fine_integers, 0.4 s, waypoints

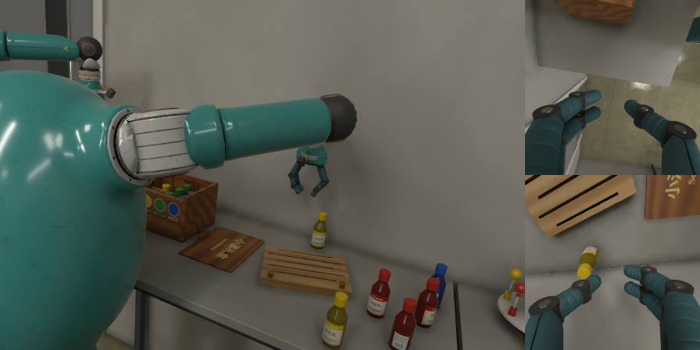R 586 -331 184, 14 2 -99, 3 100 3, 27, tips 0 -23 145, 12 22 146, -12 22 146. L 393 331 271, 0 -1 -100, -99 -12 0, 28, tips 0 23 145, 12 -22 147, -12 -22 146. Base. Camera -456 -618 541, 88 37 -29, 42 -90 12
58569,-33075,18370,465,30051,389,2734,0,-2271,14496,1151,2176,14621,-1152,2171,14629,39339,33073,27061,23439,-20811,184,2794,0,2323,14520,1152,-2172,14707,-1151,-2190,14648,0,0,0

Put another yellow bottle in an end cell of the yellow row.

60908,-38465,15596,-30,29946,295,2709,0,-2233,14494,1152,2137,14615,-1151,2129,14625,39320,33079,27028,23421,-20840,186,2816,0,2253,14515,1152,-2131,14702,-1152,-2112,14643,-3,1,0
